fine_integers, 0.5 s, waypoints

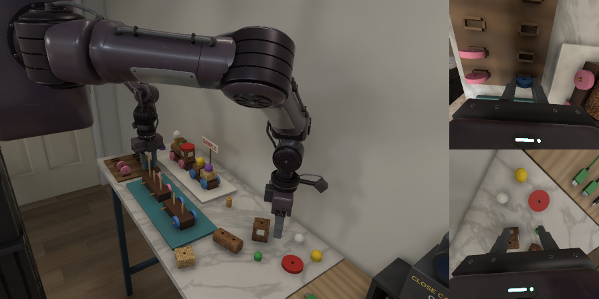R 500 -332 87, 0 -1 -100, -73 -69 0, 57. L 369 247 28, 0 0 -100, 100 1 0, 30. Base. Camera 10 -756 604, 53 73 -43, 82 -57 4
49955,-33241,8748,28790,-12444,11,5748,36861,24740,2814,22081,22303,-33,3047,0,0,0

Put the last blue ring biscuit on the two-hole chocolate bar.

49958,-33224,8752,28798,-12445,2,5748,36829,24591,6281,22175,22308,104,2861,0,-20,-5
